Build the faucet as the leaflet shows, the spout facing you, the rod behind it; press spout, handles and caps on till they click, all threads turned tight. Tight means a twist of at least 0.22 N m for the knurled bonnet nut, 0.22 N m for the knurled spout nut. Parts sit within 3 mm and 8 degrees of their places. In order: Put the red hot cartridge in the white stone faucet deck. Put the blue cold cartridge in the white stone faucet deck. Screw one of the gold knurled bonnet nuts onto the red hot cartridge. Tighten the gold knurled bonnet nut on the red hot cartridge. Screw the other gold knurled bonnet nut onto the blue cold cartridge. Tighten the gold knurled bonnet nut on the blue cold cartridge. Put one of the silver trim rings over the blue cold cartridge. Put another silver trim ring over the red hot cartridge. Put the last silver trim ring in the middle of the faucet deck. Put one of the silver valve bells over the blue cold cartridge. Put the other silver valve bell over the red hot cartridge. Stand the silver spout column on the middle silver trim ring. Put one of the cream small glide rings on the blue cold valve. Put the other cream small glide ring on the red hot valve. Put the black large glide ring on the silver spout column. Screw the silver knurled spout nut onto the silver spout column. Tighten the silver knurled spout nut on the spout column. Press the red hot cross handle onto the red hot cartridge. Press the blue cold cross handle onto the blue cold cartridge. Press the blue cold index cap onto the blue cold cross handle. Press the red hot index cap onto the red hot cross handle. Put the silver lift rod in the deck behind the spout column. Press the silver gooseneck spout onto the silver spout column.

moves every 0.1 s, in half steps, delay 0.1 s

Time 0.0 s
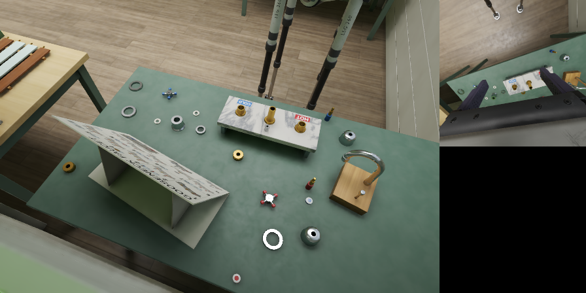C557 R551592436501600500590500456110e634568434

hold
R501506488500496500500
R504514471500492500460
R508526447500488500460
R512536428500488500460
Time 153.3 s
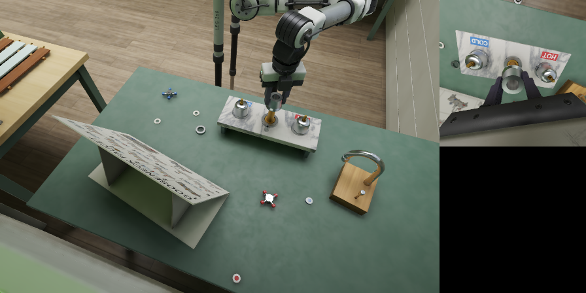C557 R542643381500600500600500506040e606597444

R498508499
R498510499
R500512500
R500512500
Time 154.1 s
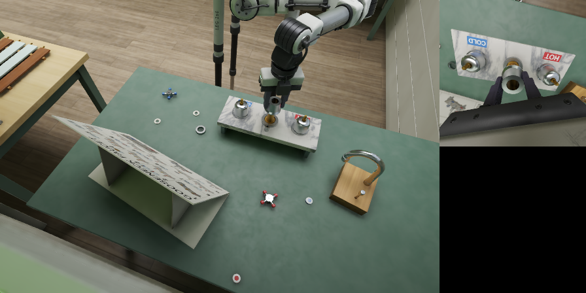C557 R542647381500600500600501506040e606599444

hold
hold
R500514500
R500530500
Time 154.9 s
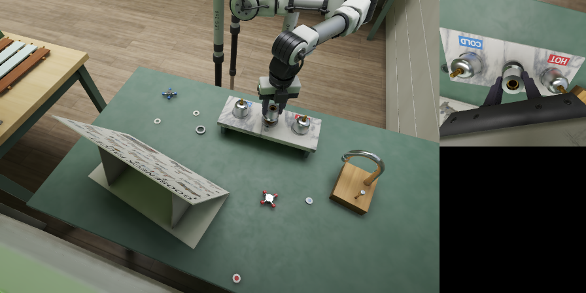C557 R541656381499600500600501506040e607603444

R500512500500498500500
R500504500500498500513
hold
R500500500500502500500
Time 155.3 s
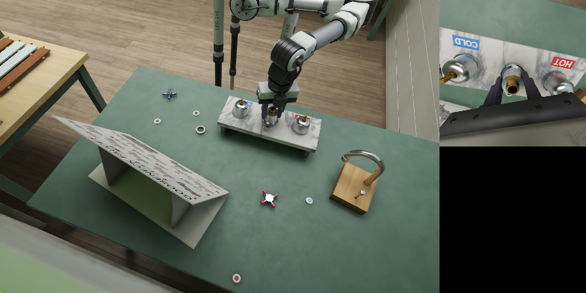C557 R541659381499600500600501507040e607605444

hold
hold
hold
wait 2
R500478500
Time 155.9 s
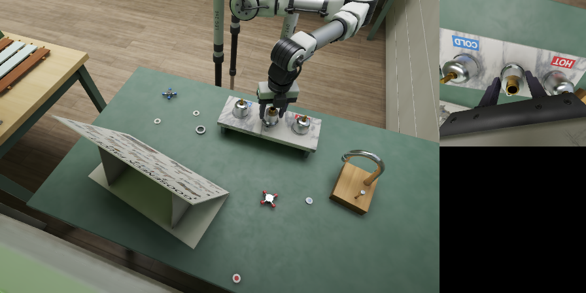C557 R541659381499600500600501506053e607605444

R500452500
R494434501
R483428503500500500489
R453440508
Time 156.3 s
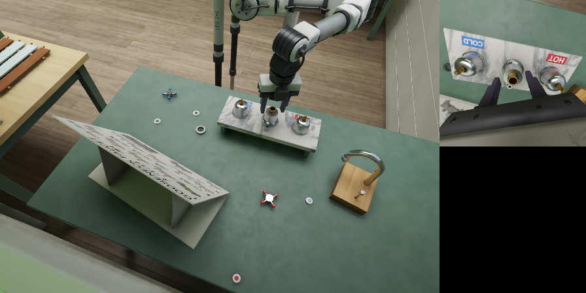C557 R541650381500600500600500506053e606600444

R420458512
R400478512501502498500
R392494514
R391506516
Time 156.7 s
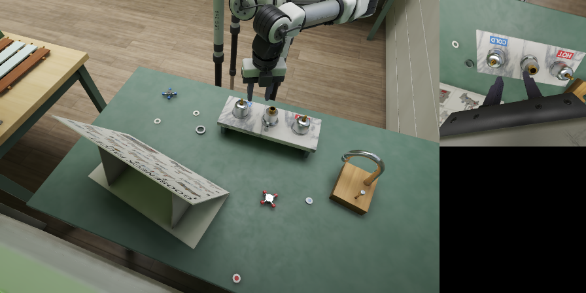C557 R526640383500600500600500506042e600593434

R390514517
R390518517
R391522516
R392524514
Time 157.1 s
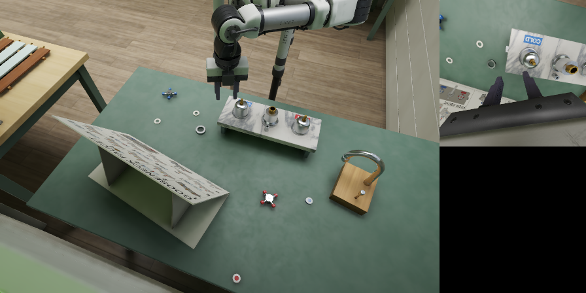C557 R502643387501600500600499506042e586589418

R394528515
R394532515
R396534515
R398538516
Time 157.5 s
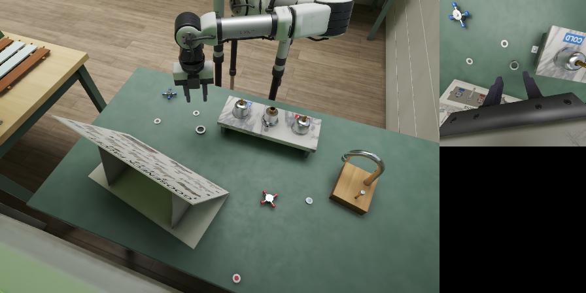C557 R479649389501600500600499506042e568588403

R398544516
R402550514
R406556512500502503500
R416564511
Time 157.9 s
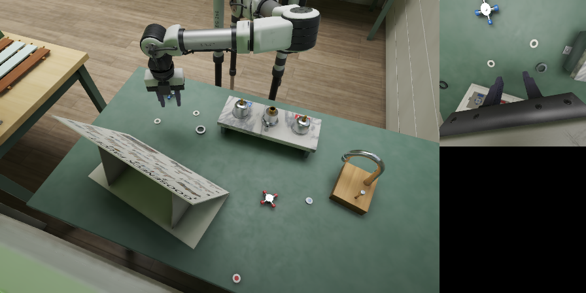C557 R457658392501600500600499506042e546591394

R431568510
R459562505500500500500
R483550500
R496528499
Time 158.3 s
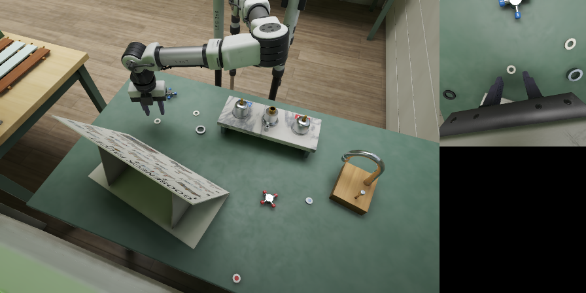C557 R442672394501600500600499505042e531599389

hold
hold
hold
hold
hold
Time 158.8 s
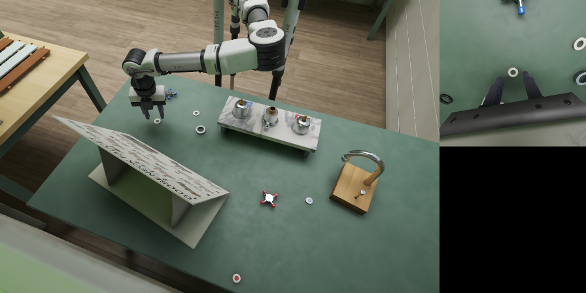C557 R442676394500600500600500505042e530601389

R502514501
R502528501
R502532501499500502500
R502526501499502502460
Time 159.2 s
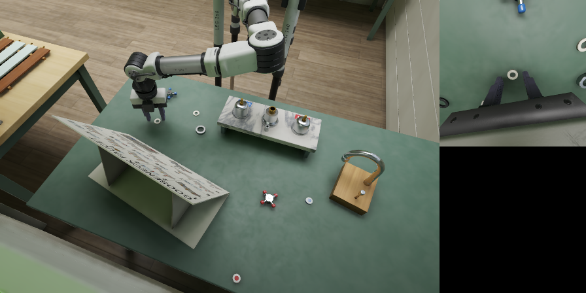C557 R442680394500600500600500505042e530602389

R502516501500500500460
R500506500500498500460
hold
hold
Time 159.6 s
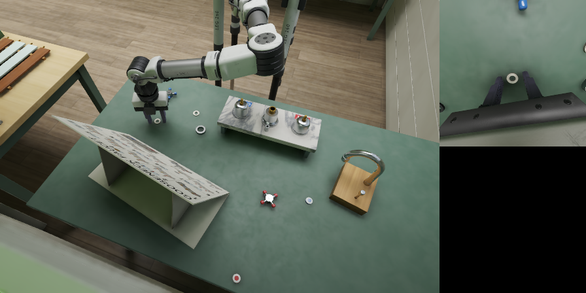C557 R442682395500600500600500505039e530604388

R500500500500500500468
hold
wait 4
R504480501
R513460499
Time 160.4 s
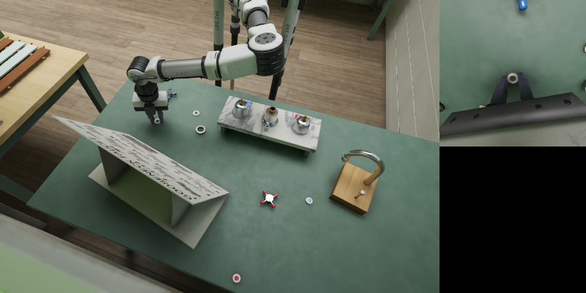C557 R442682395500600500600500505023e530604388

R532444496
R555436495
R572436495
R582440495
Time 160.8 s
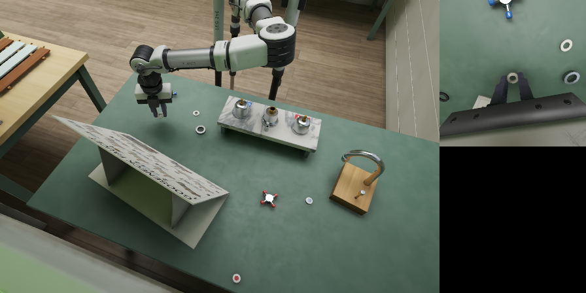C557 R449671394500600500600501505023e538598390

R585444494
R588448494
R591450493
R591452493
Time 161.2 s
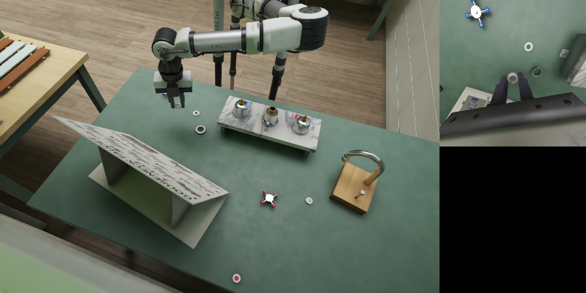C557 R467659393499600500600501505023e557591397

R591454493
R593456493
R593458493
R595460494500498497500
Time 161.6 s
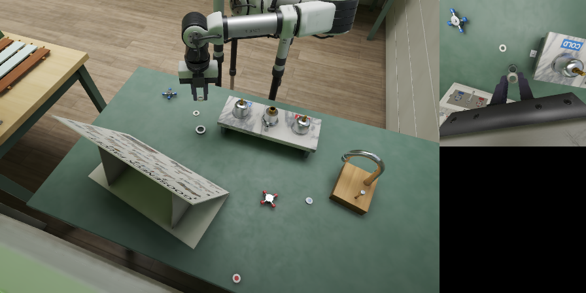C557 R487648392499600500600501505023e576588409

R596466492
R596472492
R585484494e555506564
R570498495e542508552
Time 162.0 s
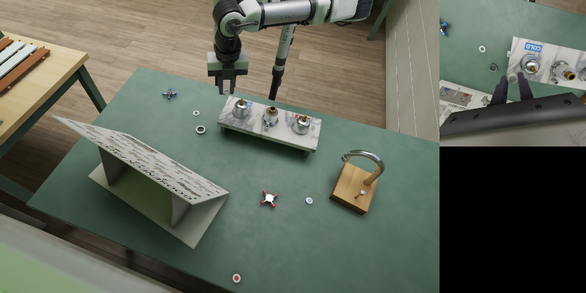C557 R508641391500600500600500506023e592588424

R542514496e525514530
R518526498e512514511
R506520499
hold
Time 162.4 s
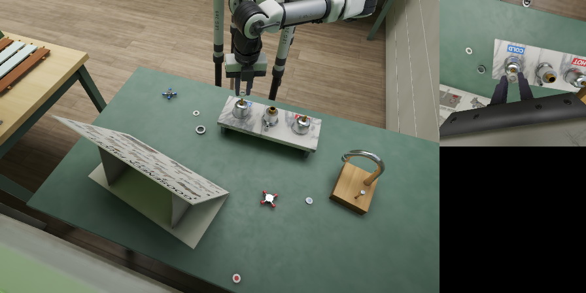C557 R518643390500600500600500506023e598591432

hold
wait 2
R498502499
R497506498
R497510498
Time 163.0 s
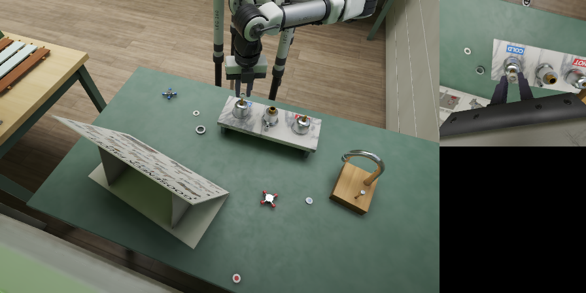C557 R518644390500600500600500506023e598591432

R498512499
R500512500
R500512500
R500512500
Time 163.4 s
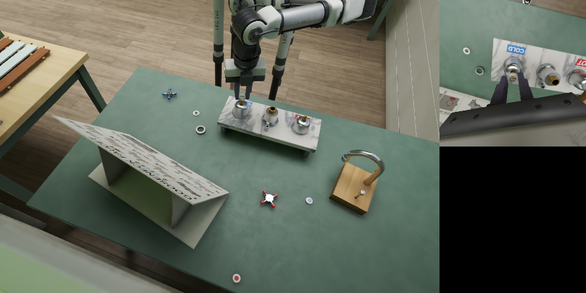C557 R518646390500600500600500506023e598592431

R500510500
R500510500
R500512500
R500512500
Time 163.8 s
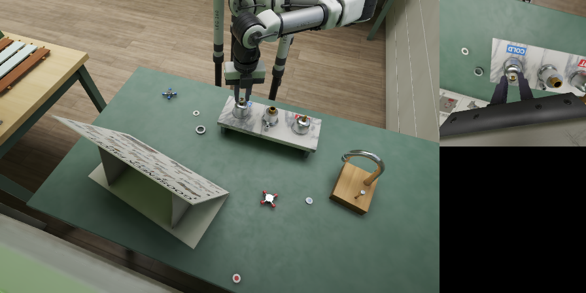C557 R518649390500600500600500506023e598593431

R500512500
R500512500
R500510500
R500508500
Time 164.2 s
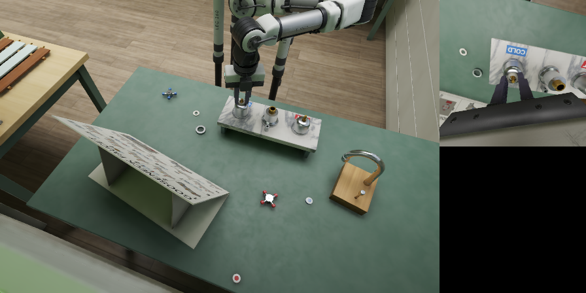C557 R518651390500600500600500506023e598595430

R500506500
R500502500500500500514
hold
hold
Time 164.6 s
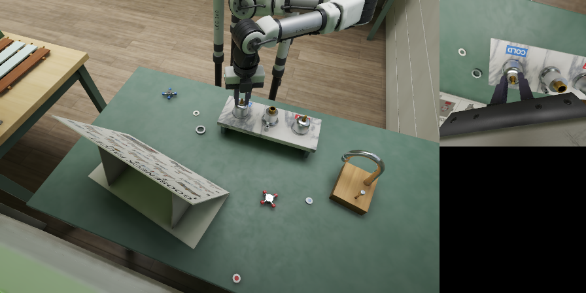C557 R518652390500600500600500506023e598595430

hold
hold
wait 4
R500482500
R497462500500498500506
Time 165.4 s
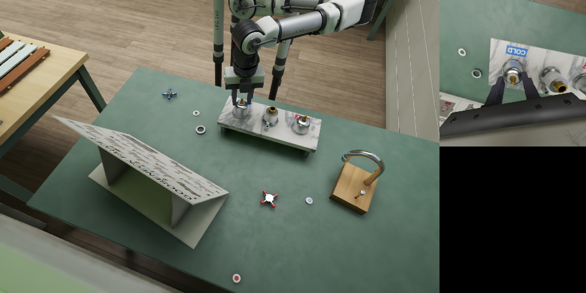C557 R518653390500600500600500506037e598595430

R487456505500492500500
R470462511500484500500
R443478521500476500500
R420496529502472501500
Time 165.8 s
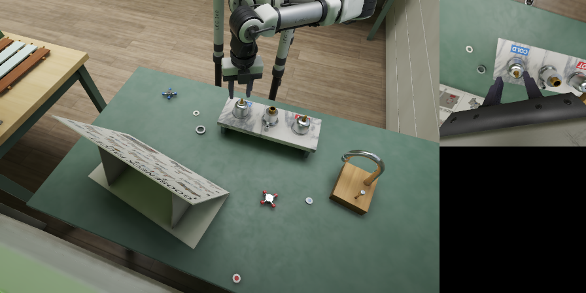C557 R514644391500600500599500512043e596590429

R411516532502472501500
R411530532499474502500
R415544530499474502500
R423554529502476501500e437514440
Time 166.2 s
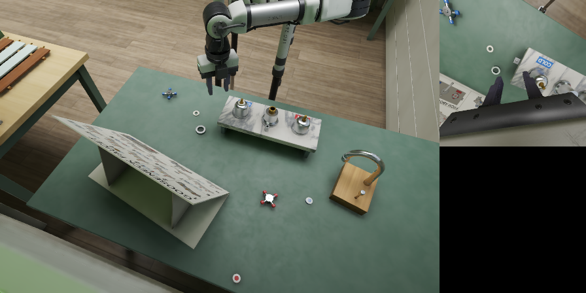C557 R496647397500600500595500533043e584584418

R431566525502478501500e441542438
R441576521499480502500e445542446
R458582514499482502500e455534460
R474580509499486502500e471534472
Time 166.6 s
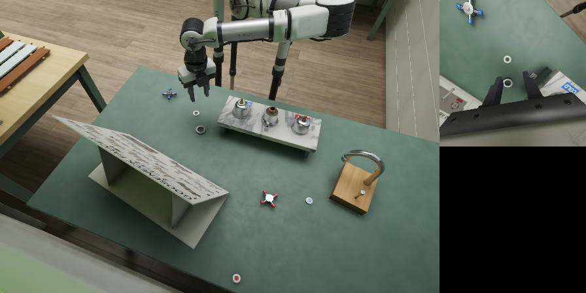C557 R481661403500600500588500548043e571590405

R487564505499492502500
R496544502500496500500
R500524500
R500508500
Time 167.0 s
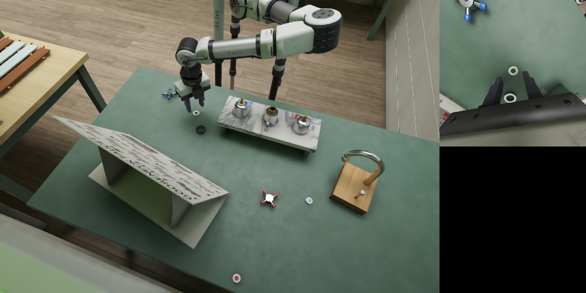C557 R478675404500600500584500555043e566596400

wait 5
R501500498
hold
hold
hold
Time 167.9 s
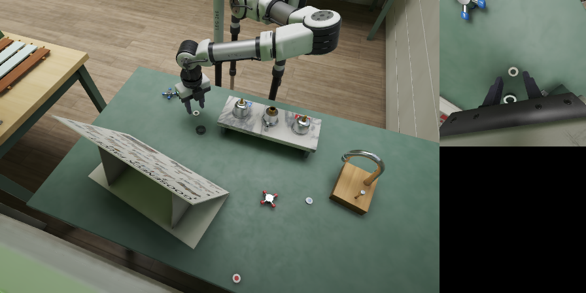C557 R478676404500600500584500555043e566596400

R502514501
R500528503
R499530504502498501500
R499526504502498501460
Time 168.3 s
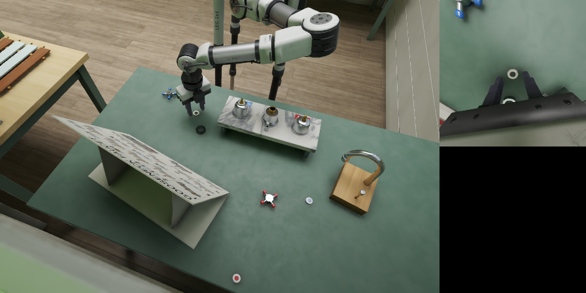C557 R478680404500600500584500555043e565598399

R499516502500500500460
R500506500500502500460
R500500500500502500463
hold
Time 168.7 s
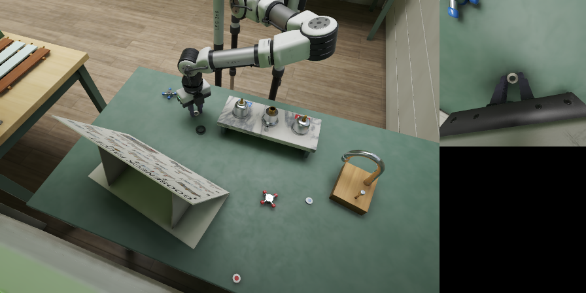C557 R478682405500600501584500555023e565600399

hold
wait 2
R500480500
R503456500
R510432497500494500500
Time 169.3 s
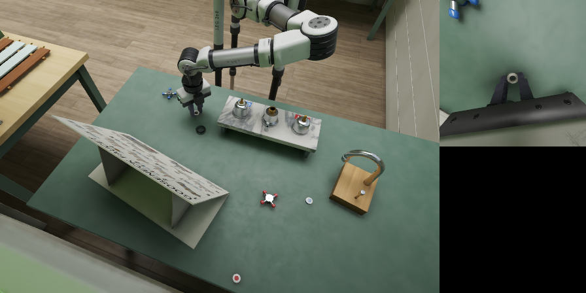C557 R478681405500600500584500554023e565599399

R520416492500486500500
R538412488500482500500
R553416481500478500500
R567426474500476500500
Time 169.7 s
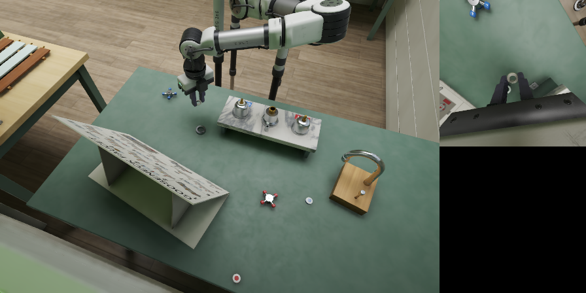C557 R482664403500600500579500561023e572590405

R577436471501476498500
R584444469501478498500
R588450467500476500500
R590458466500476500500
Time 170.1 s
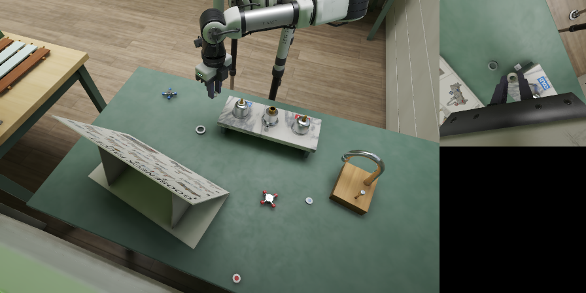C557 R498649397500600500567500574023e586585419

R592464465501476498500
R593468463501476498500
R594472464500476500500
R596476465498476499500
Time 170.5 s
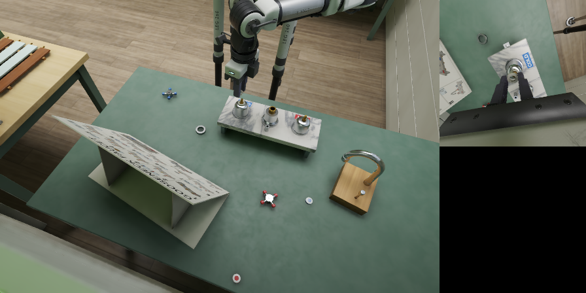C557 R518641390500600500552500585023e597584434

R596480465500476497500
R595486462501474498500
R595492462500474500500
R597496464498472499500
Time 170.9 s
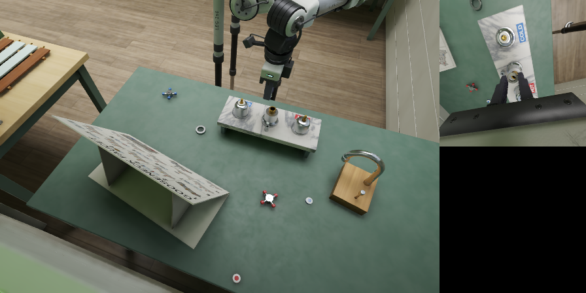C557 R539636382500600500536500593023e603586445

R597502464498472499500
R588516467500470500500
R574528472500472500500
R546536481498480499500
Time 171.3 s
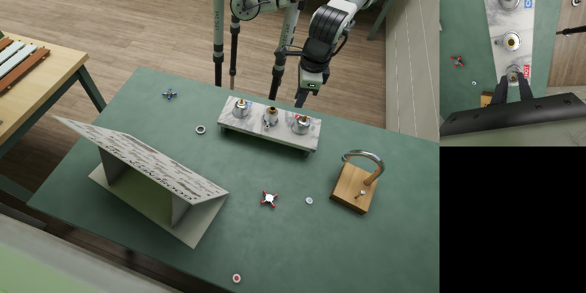C557 R559637375499600500515500599023e606588452

R519534491498488499500
R504522498
R500508500500498500500
hold
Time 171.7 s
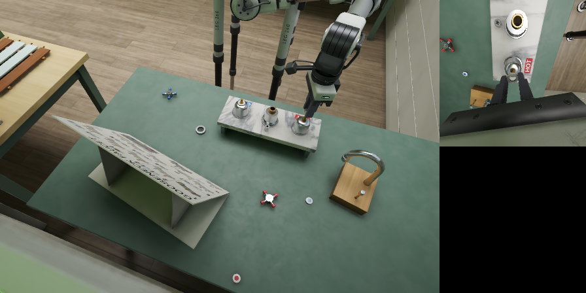C557 R566644372500600499505501600023e607591453

hold
hold
R500502500
R500506500
R500510500
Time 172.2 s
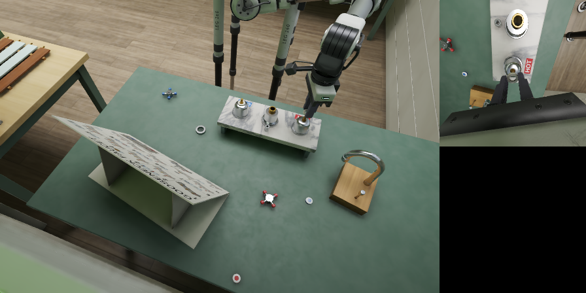C557 R566644372500600500504500600023e607591453

R500512500
R500512500
R500512500
R500512500
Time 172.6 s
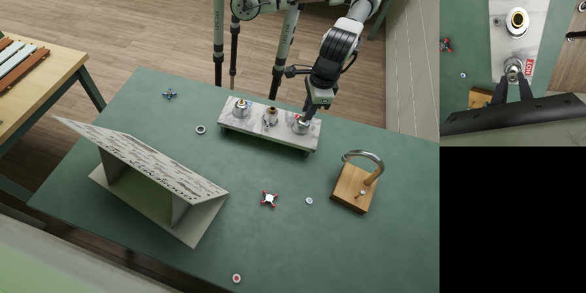C557 R566647372500600500504500600023e608592453

R500510500
R500510500
R500512500
R500512500
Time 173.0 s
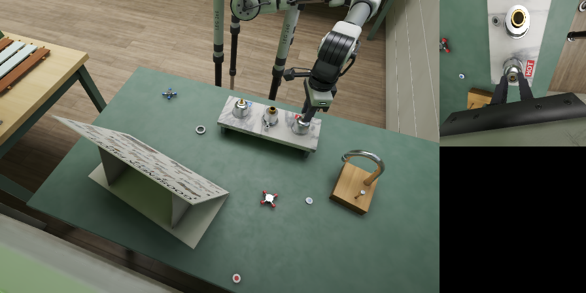C557 R566649372500600500504500600023e608593452

R500512500
R500512500
R500512500
R500508500
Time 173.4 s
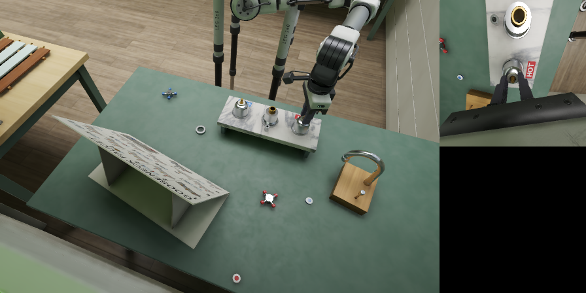C557 R566652372500600500504500600023e608595452

hold
R500502500500500500514
hold
hold
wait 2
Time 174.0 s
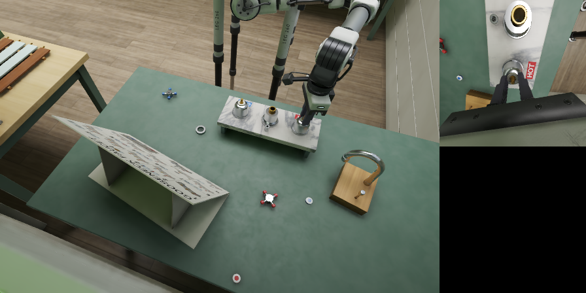C557 R566653372500600500504500600023e608595452

hold
hold
hold
R496478499500496500500
R487458501500490500500
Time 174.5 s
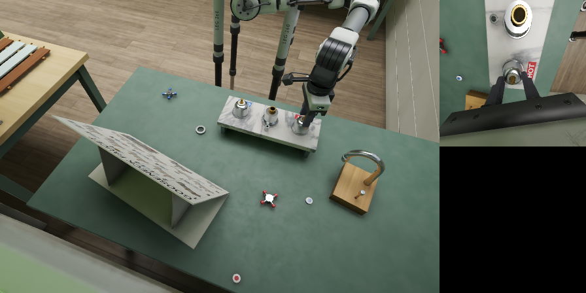C557 R565653372500600500504500600037e608595452

R460448504500480500500
R430450505500472500519
R408458506500470500500
R399472507500470500500e465456456
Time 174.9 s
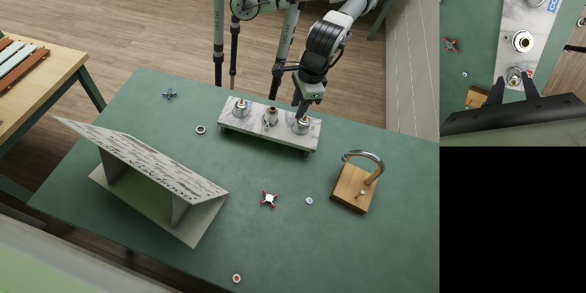C557 R555642373500600499487501599037e606588449

R395482506502472501500e468480445
R395490506502474501500e468502435
R395496506502476501500e462496436
R392496507500476500500e453488435
